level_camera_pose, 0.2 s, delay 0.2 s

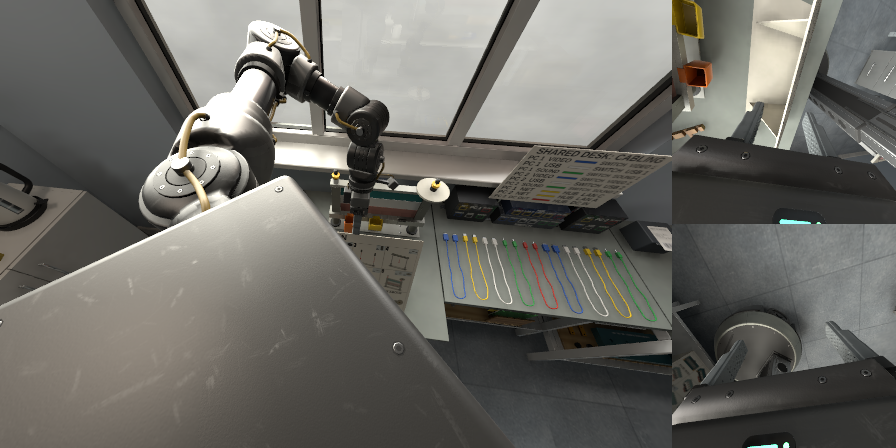R 239 954 -393, 0 100 0, -17 -1 -99, 110. L 62 560 371, -4 95 -32, -12 -32 -94, 55. Base. Head 55 57. Camera 1609, 0 83 55, 100 0 0
R560739152500600500483499401110 L515640343496595468488468406055 B500500500 E500500

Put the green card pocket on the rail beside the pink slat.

L515642343493588452489452413055
